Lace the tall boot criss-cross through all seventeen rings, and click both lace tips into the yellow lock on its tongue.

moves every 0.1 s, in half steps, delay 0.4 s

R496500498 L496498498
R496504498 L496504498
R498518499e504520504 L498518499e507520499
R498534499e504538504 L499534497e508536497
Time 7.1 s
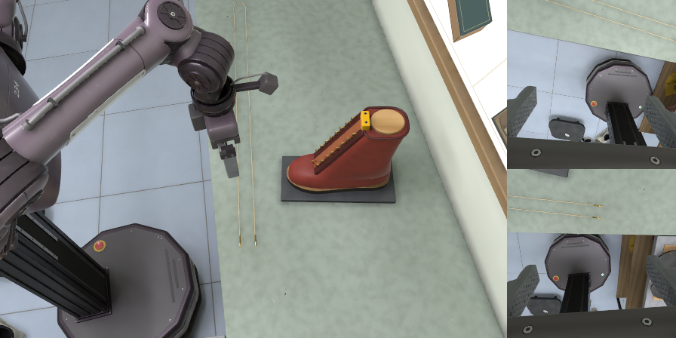C559 R478673370500600500523500403110e425598314 L449672466500600500523500403110e374601481

R499546497e504546504 L499546497e507544499
R499548497e505544503 L498548499e506544501
R496544498e505544503 L496542498e504542500
R496530498e499538506 L496530498e505536494
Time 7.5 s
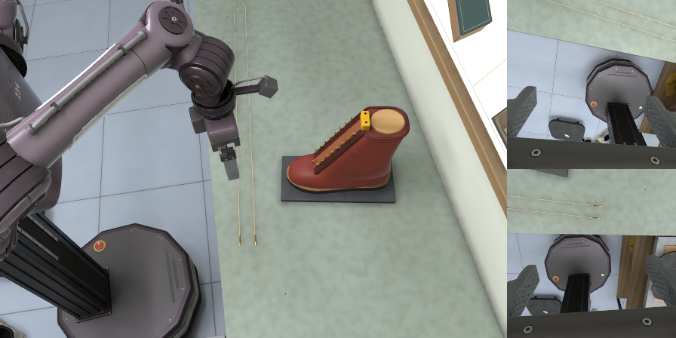C559 R478676370500600500523500403110e425600313 L449675466500600500523500403110e374602481

R496514498e497526510 L496514498e504524491
hold
hold
hold
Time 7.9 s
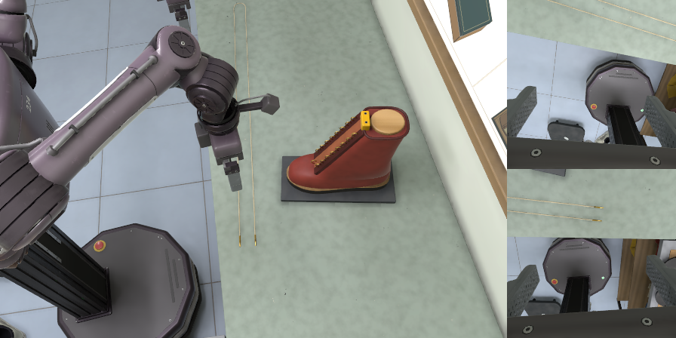C559 R478686370500600500523500403110e426610313 L449684466500600500523500403110e374612482

hold
hold
B503499492
B508498475
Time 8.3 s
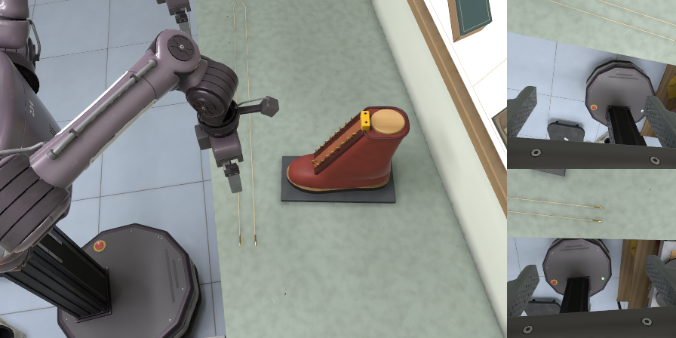C559 R478687370500600500523500403110e425613314 L449686466500600500523500403110e374615481

B513497458
B516496448
B517495447
B514496454
B509497469
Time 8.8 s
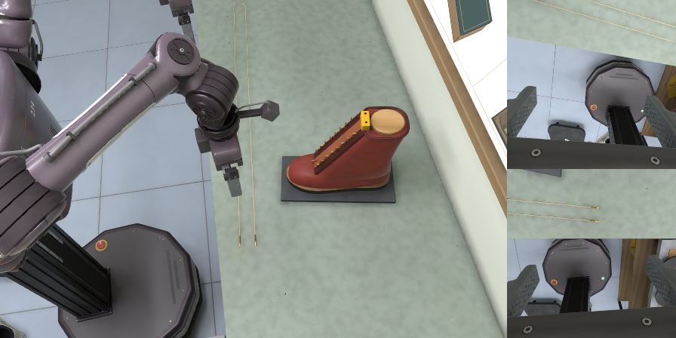C559 R478687366500600499520499402110e425613311 L452686463500600500520500402110e379615480

hold
hold
hold
hold
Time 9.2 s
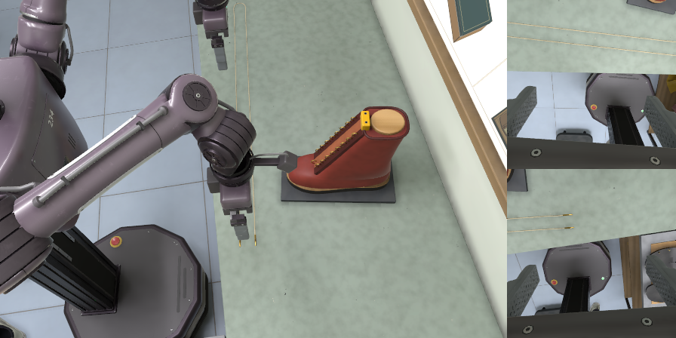C559 R484688345499600500504500400110e421613300 L473687444499600500505500400110e402615474

hold
hold
hold
hold
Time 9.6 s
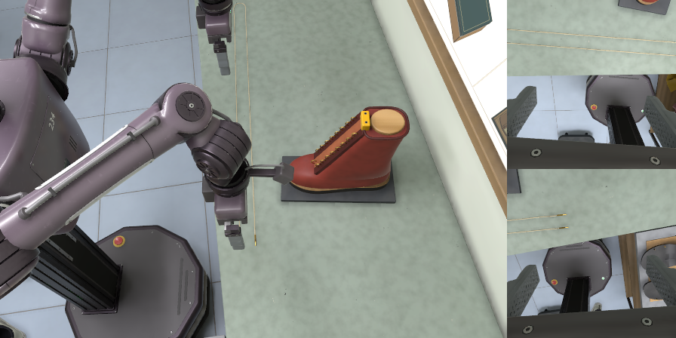C559 R483687342500600500502500400110e420613298 L474686442500600500502500400110e404615473

hold
hold
hold
L499498502
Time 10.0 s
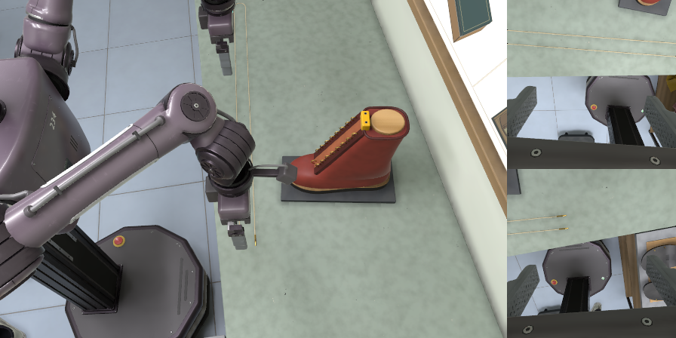C559 R484688342500600500502500400110e420613299 L475687442500600500503500400110e405615473

L498496508499498497500
L495490518498494495500
L493486528498492495500
L493486537496490494500e477500515
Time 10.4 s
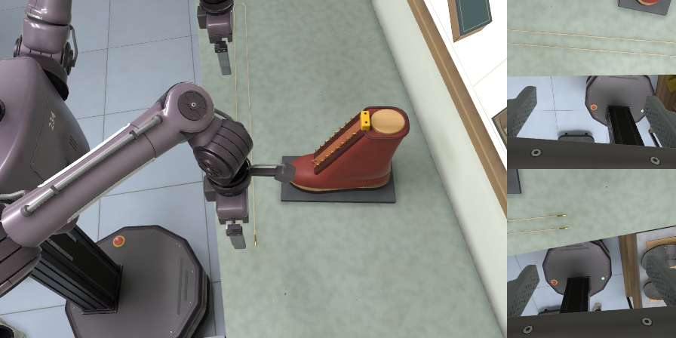C559 R483688342500600500502500400110e420613298 L474686442500600500503500400110e405615473

L494486544496488491500e467504521
L491484549494486490500e463510529
L486484554492484489500e459514533
L484486555490484488500e453518537
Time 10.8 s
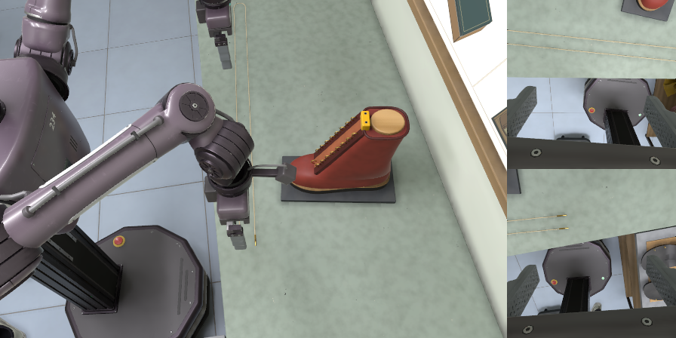C559 R483688342500600500502500400110e420613298 L474685446503600499506499400110e402616475

L481492555488484487500e451526540
L480498553487484487500e450534542
L481502546484484487500e450542542
L481508538479486487500e454552542
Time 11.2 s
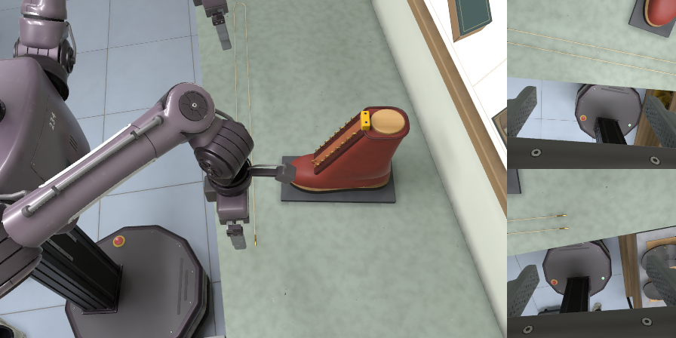C559 R483688342500600500502500400110e420613299 L473682457511599494517492402110e392618482

L485516526479488487500e459560542
L488522514478490487500e465566538
L494526499475494487500e473572536
L500528482475498487500e486580533
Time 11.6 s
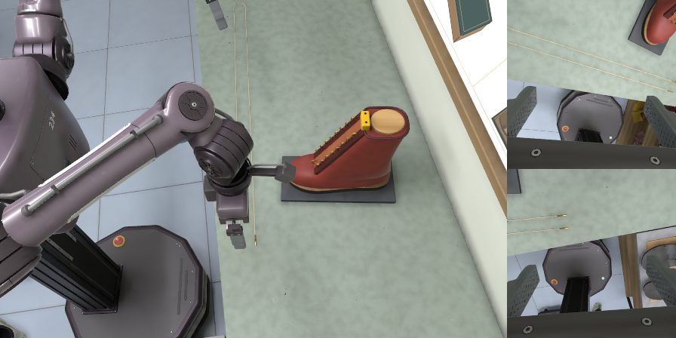C559 R483688343500600500502500400110e420613298 L469681469522596485527479406110e380626492

L506528465475502487500e499584529
L513526448474506489500
L518522433476510490500
L523518420477514488500e538580513
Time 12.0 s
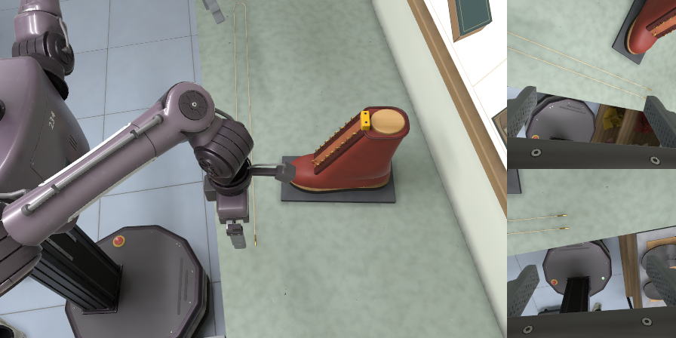C559 R483688343500600500502500400110e420613299 L467686473533589469531459414110e371642502

L524516407479516489500e553582506
L525514396479520492500e565576499
L525516392483522494500e576566491
L526514386489524495500e588556481
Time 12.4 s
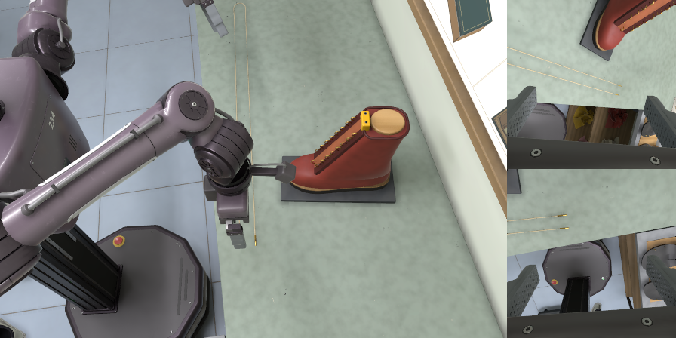C559 R483688343500600500502500400110e420613298 L470692463538578451523441423110e373661507

L523514384493524496500e591544474
L516514387497524496500e590530469
L508514390501524498500e585518464
L502512394504522497500e582508461
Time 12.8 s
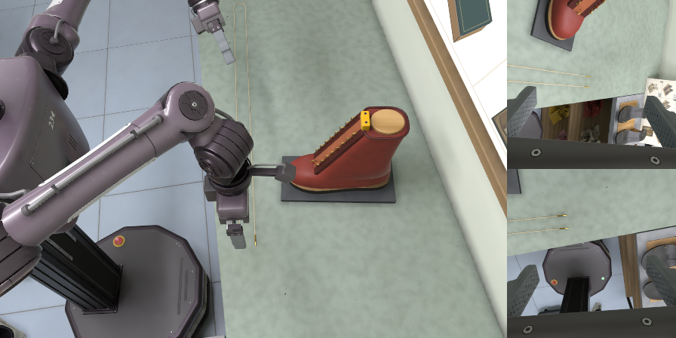C559 R483688343500600500502500400110e420613298 L477696441535567434508428431110e386677507

L498512398507522495500e577500458
L493512407510522494500e571492457
L490512417512520495500e564486456
L489512428512518495500e557484457
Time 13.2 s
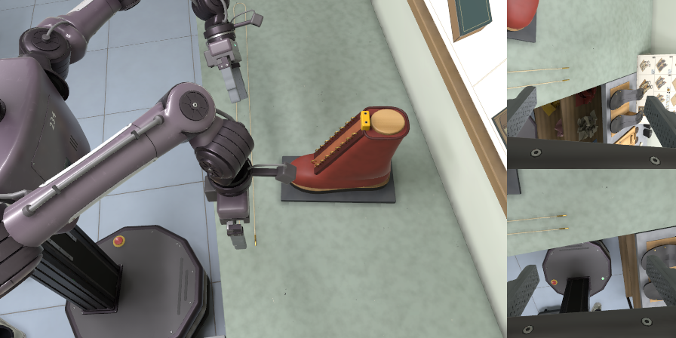C559 R483688342500600500502500400110e420613298 L481699419524565428495426433110e406683501

L489512438512516495500e546480463
L488510449512512495500e539476466
L488508458510510494500e533480470
L489508468510510494500e524486474
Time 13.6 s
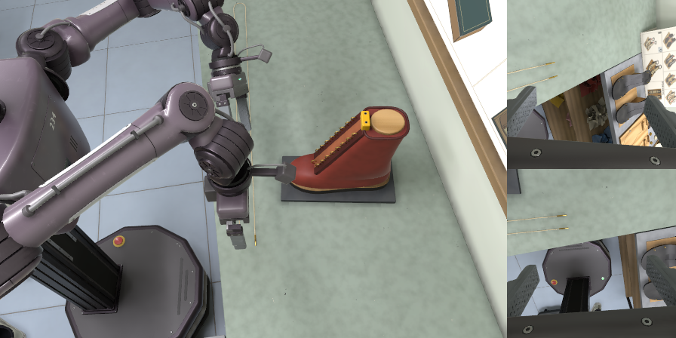C559 R483688342500600500502500400110e420613298 L481702397514569429481431430110e422682491

L491506478506508496500e516490481
L494502486504504497500
L496500494
L496500498
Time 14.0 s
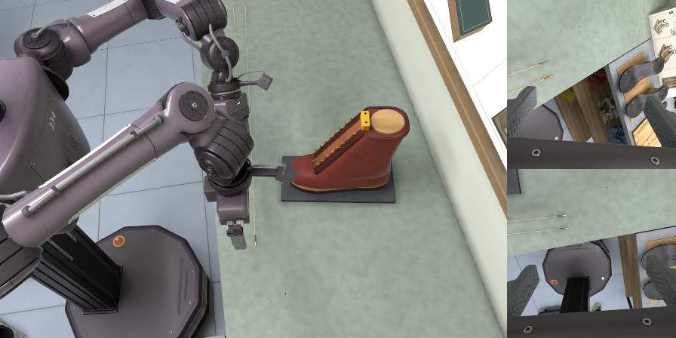C559 R483688342500600500502500400110e420613298 L479705383508575434469440427110e431677484

hold
hold
hold
hold
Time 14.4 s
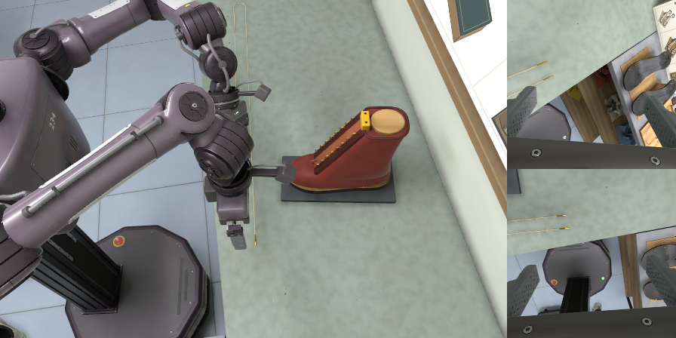C559 R483688342500600500502500400110e420613298 L478707379508577437465443426110e433676481

L496498498
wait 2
R504502500500494496460 L493500496504504497460
R511508501499486488460 L489502495506508496460e504482493
R518512500498480481460 L492508494507510495460e504470496
R521512502497476479500 L496512494510514494500e510470489
R523512503498474477500e505512480 L496516494513518493460e513470484
R525514504498474477460e512518472 L498520495513518491460e515474479
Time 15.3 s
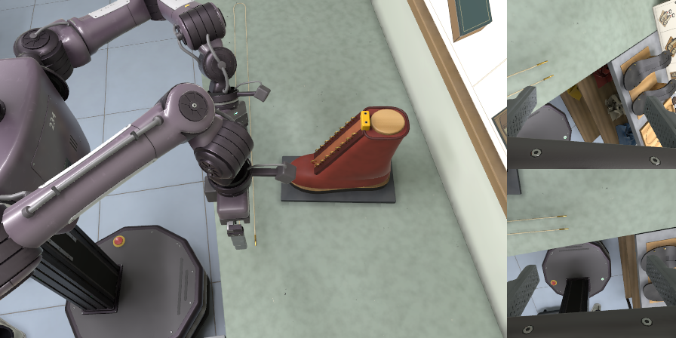C559 R484688342500600500503500400110e420613298 L477707379508577437464443426110e434675481

R525514504498474477460e511516474 L501520494513518491460e516472477
R525514504498474477460e508520475 L499522493513520491466e515468474
R522510505498474477500e510526471 L498520495513520491500e516474472
R522510505498474477500 L498520495515520492500e518482469
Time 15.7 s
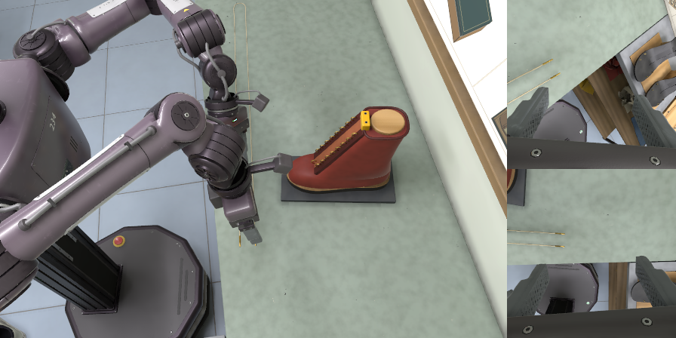C559 R489691343516599499522496402081e419615294 L476710378504582443453451426078e435669479

R524512505498474477500 L498520495515520492500e516476468
R522512505498474477500 L499520493513520491500e512468468
R521512506498474477500e506526474 L499520493513520491500e512474468
R522510505498474477500e511536470 L500520496514520489500
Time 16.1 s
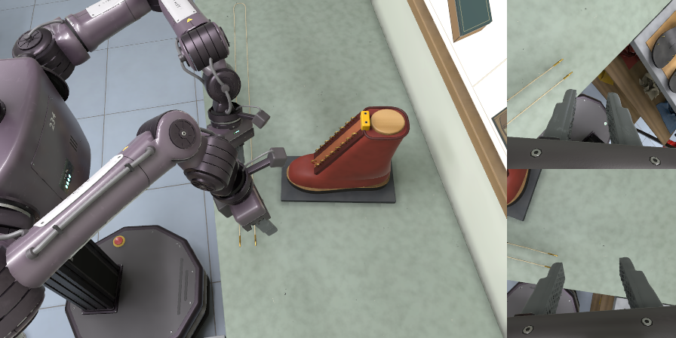C559 R494694344531595502538490408056e421619287 L477714376502587450441461429030e438663474

R524510505498474477500e508532471 L500522496514520489500
R523512507498474477500e504528475 L500522496515520492500
R521512508498474477500e505534471 L500520496515520492500e511478461
R521510508498474477500e507544468 L498522495513520491500e505470462
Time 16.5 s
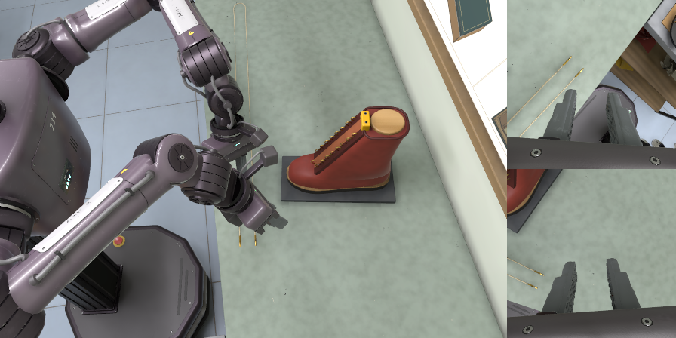C559 R501697345548587510555479419030e420623281 L477719375501592461427474437030e441657467

R521508506496474476500e507550468 L501524494513520491500e507478463
R521510506496474476500e507552468 L501526494513518491500
R521510508497474479500e503544472 L500526496513518491500
R520510510497474479500 L502530496513520491500
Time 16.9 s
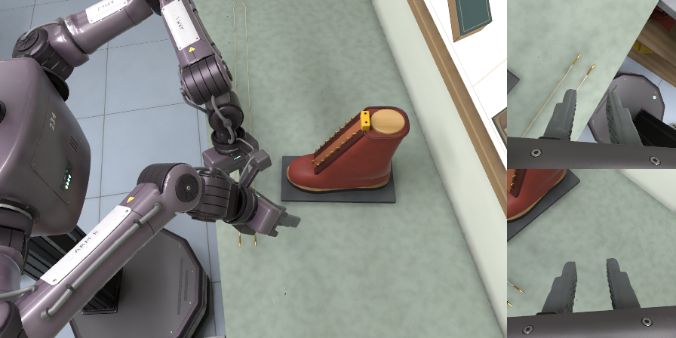C559 R507700346560578520565467432030e421630274 L477725374502596472416486448030e443653460

R520510510498472477500 L500534496513520491500
R520510510498472477500e500548478 L500538496514520489500
R519510507498474477500 L501542494516520490500
R518510509498474477500 L502546492515520492500
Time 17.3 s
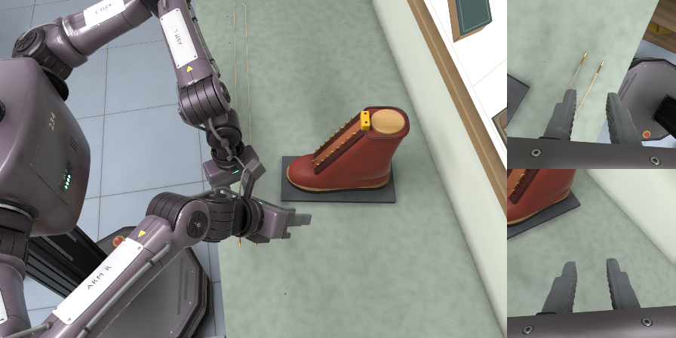C559 R512703348567567531571454447030e422640267 L478731372505598481408497460030e445650452

R517510511498474477500e504536491 L501548494513520491500
R517508511498474477500e506540492 L502548496511518492500
R518508509498474477500e507534495 L502544496510516494500
R518510509498474477500 L500538496508512493500
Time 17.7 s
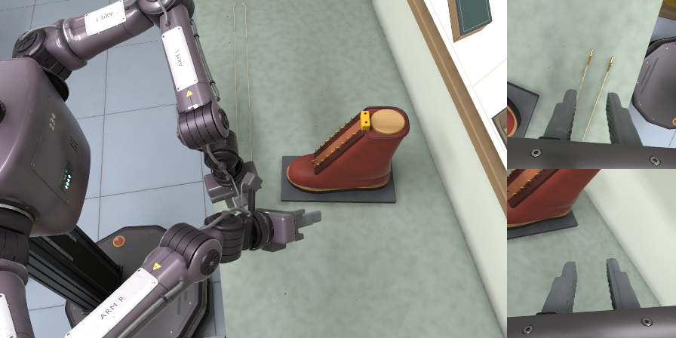C559 R516705349570558542571442461030e421649262 L479738371509599490404506473030e447651443

R516510508498474477500 L499528497507508495500
R513510509498474477500 L500518500504506497500
R513510509497474479500 L499508502501504498500
R512508508496476480500
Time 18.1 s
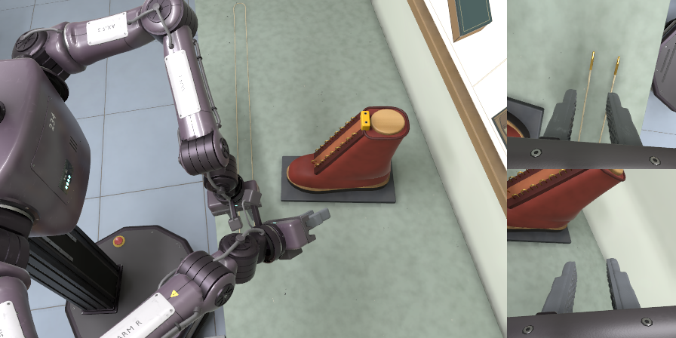C559 R521708351569546556567430476030e421657260 L480749369514599499402514489030e449654434

R510506507499482484500
R504504504499490488500
R501500503498494495500
hold
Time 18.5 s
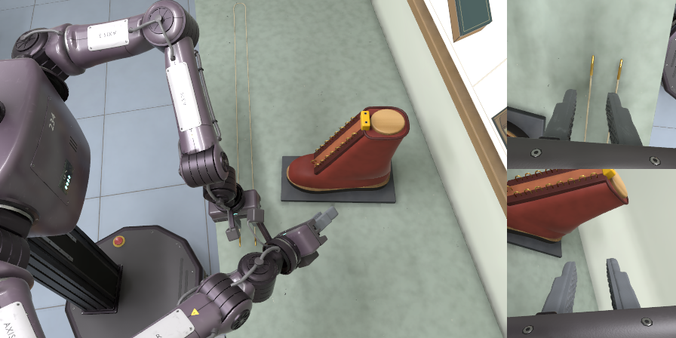C559 R526711353562535570556417491030e424661261 L480755368517599502402517496030e449656431

hold
hold
hold
R496498503
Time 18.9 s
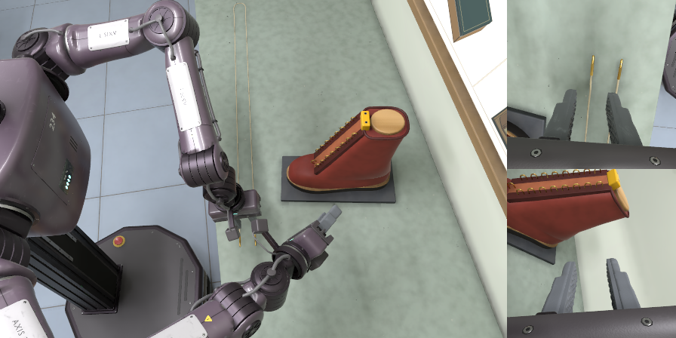C559 R528712353558530576549413498030e426663263 L480755368517598502402517496030e449656431

R496496504 L498500504
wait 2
L496498503
hold
L499500502500500500492
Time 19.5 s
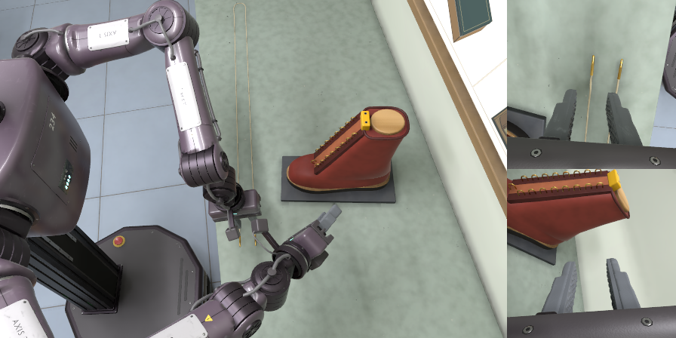C559 R527712354558530576549413498030e426663263 L480755368517598502402517496030e449656431

L503512504499500506500
L505526503498500513500
L510538503498500517500
L512548504497500519500
L509550504498500517500
L504542504499500511500
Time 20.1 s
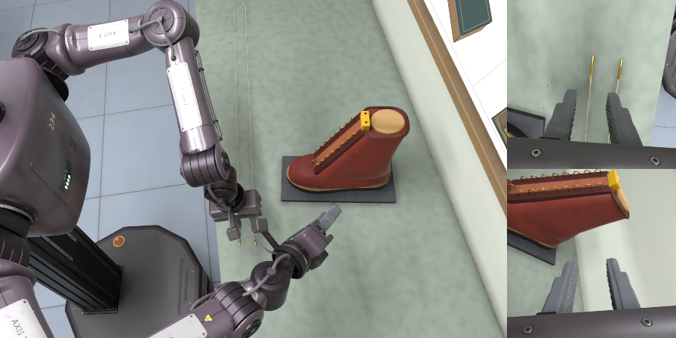C559 R527712354558530576549413498030e426663263 L481756368515599502401515496030e449657431

L499532502e500518482
L497520501
L496510503
hold
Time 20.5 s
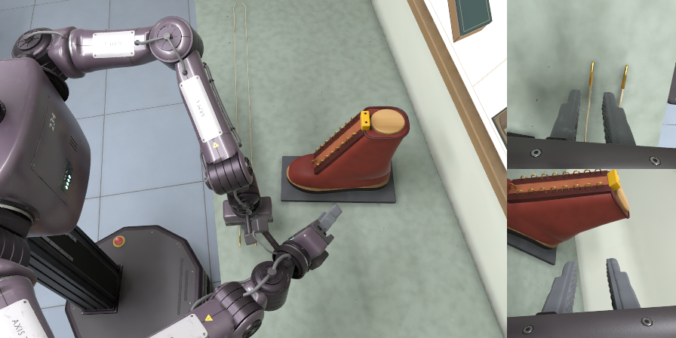C559 R527712354558530576549413498030e426663263 L483767369501600501400502496022e450665428

hold
hold
L500508500498502499490
L498518499
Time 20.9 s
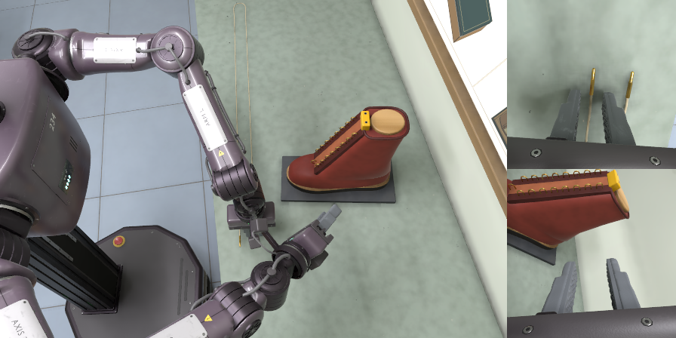C559 R527712354558530576549413498030e426663263 L483772369500600501400500496022e451667426

L497518501
L499510502
L499506502
hold
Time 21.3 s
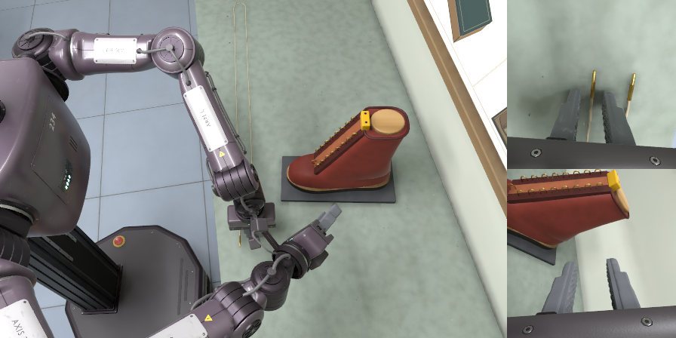C559 R527712354558530576549413498030e426663263 L484774369500600500400500497022e451668426

L496506503500500500488
hold
hold
hold
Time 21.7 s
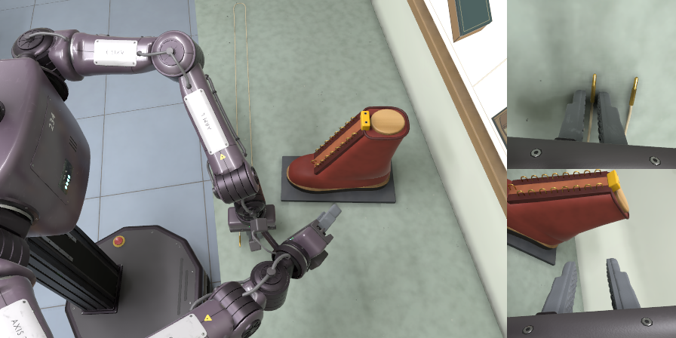C559 R527712354558530576549413498030e426663263 L484775368500600500400500497012e451669425

R499498502500500500482 L500492504499500497500
L500476509499500493500
R496498503 L501450512499502488500
L501428516501502485500
R491502509 L502414528501502480500
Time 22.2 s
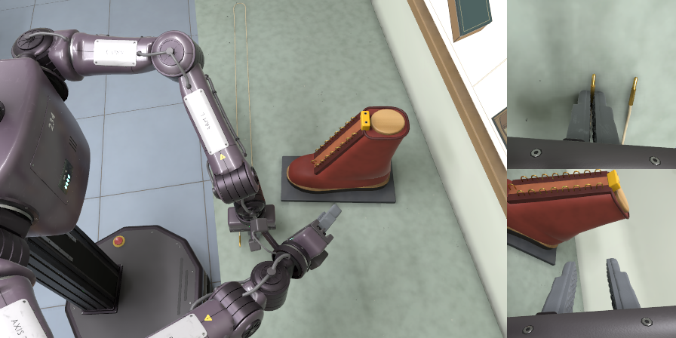C559 R527712354558530576549413498030e426663263 L484775368500600500400500497003e451669425

R490508515 L506408537500502473500e486434554
R488516523 L513414554500502469500e480436562
R485520530e517504515 L518424567498502468500e475446572
R481528538e521506517 L521438578499502466500
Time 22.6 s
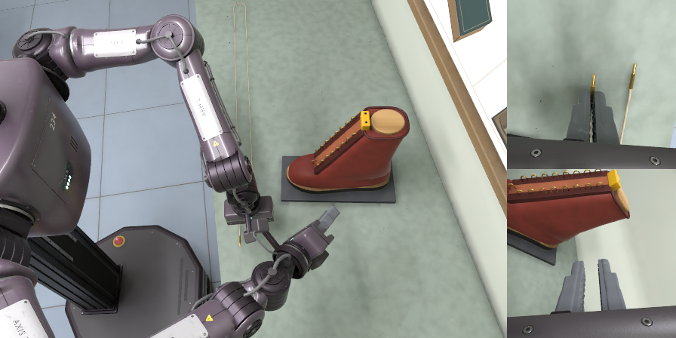C559 R528712354558530576549413498013e426663263 L484768370507600499400507498003e450662431

R479532546e521514517 L523446583499502466500
R474540552500502500500e525520522 L525454584499504466500
R471544557e530518529 L527460585500504464500
R469552565 L529468584500502464500
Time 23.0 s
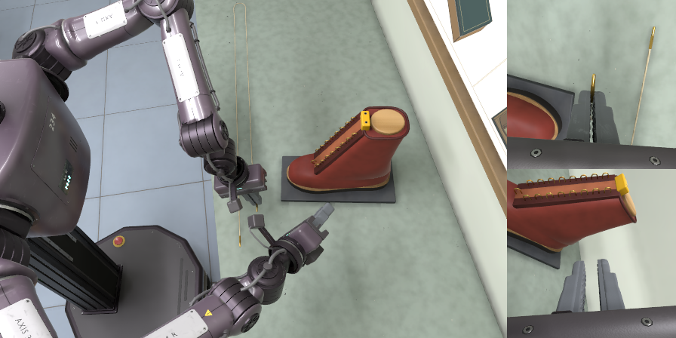C559 R526715357558530576549413498012e428664264 L487748380528596499404528499003e446648447

R469556571 L532476579500502464500
R470554572 L535492569498504463500e460538579
R475552568 L540508558497504465500e466568577
R482546558 L546530543499502466500e473586563
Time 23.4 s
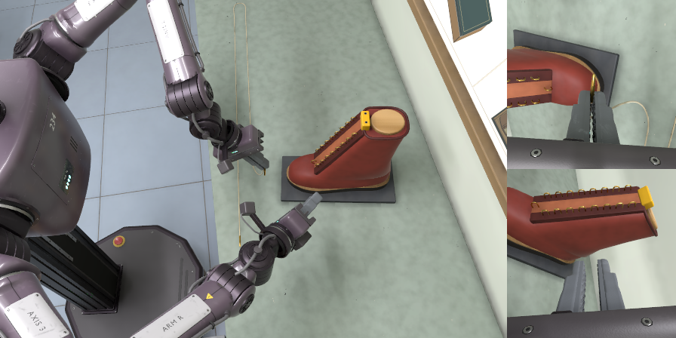C559 R520724369558530575549413497012e433667269 L493736400555583497417555501003e437643465

R491540549 L550546530500502469500e487586538
R499534542 L554550518499502475500e504574513
R503530538 L555548505500502482500e516564495
R507526530 L546538494501502489500e520556488
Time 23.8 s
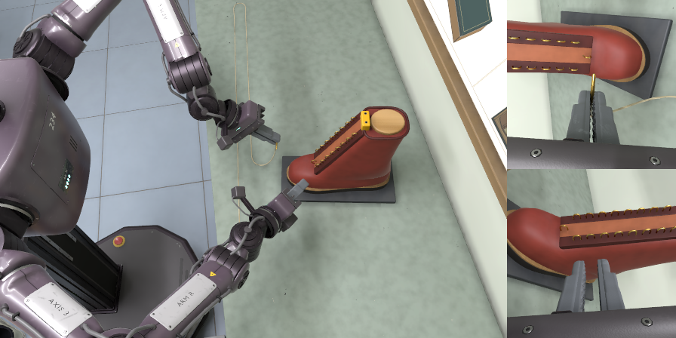C559 R514737385558530575549413497012e441674278 L502734416576565495435576502003e428651483

R508518524 L532522489e515540488
R502510514 L516510490e510524494
R498502504500502500500 Le504512496
hold
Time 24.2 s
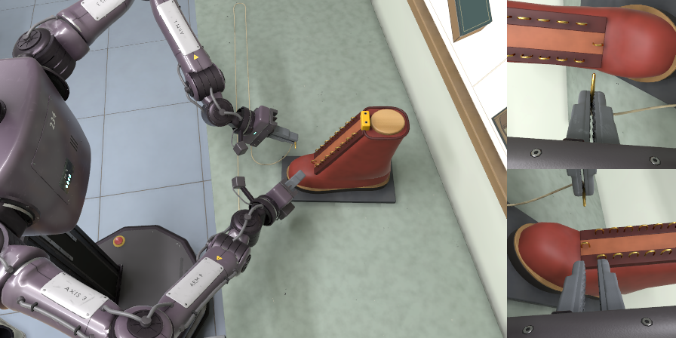C559 R514745395558530575549413497012e445681287 L512744421586551495449586503003e427667488

hold
L499500497
hold
hold
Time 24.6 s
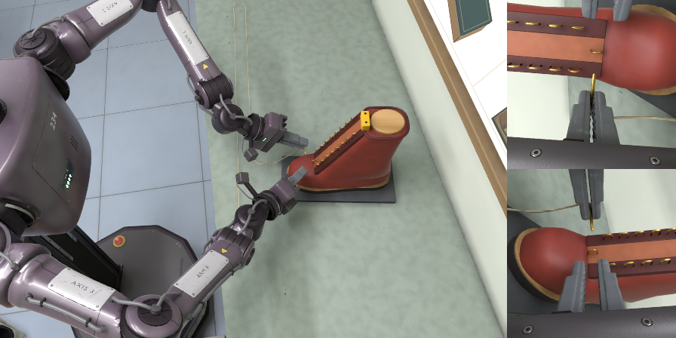C559 R515748399558530575549413497012e447683291 L519748420587549495451587503003e428673487

R498498495 L498500495
hold
hold
hold
